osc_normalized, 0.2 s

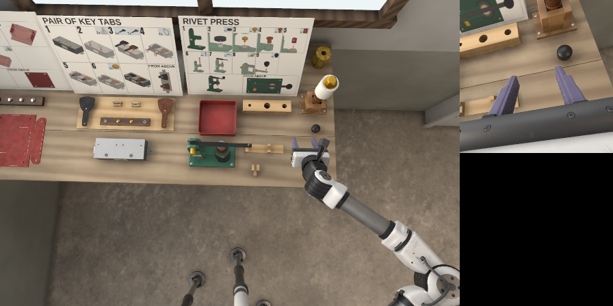R 552 532 86, 33 63 -70, 88 -47 -1, 56. Camera 230 450 1066, 8 16 -98, 89 -45 -1

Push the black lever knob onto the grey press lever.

[0.244, -0.025, -0.079, 0.000, 0.000, 0.000, -0.02]
